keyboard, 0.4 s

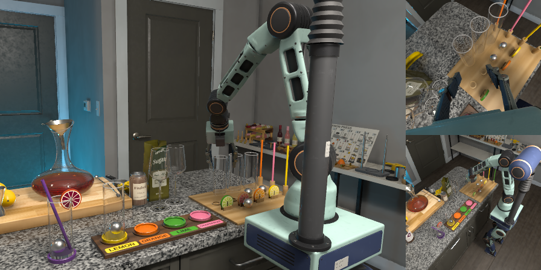R 81 309 1270, 11 85 52, 99 -8 -8, 73. Base. Camera 1397, 0 16 99, 100 -2 0

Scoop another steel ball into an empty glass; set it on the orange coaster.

> a23 r1 w29 i12 e14 j2
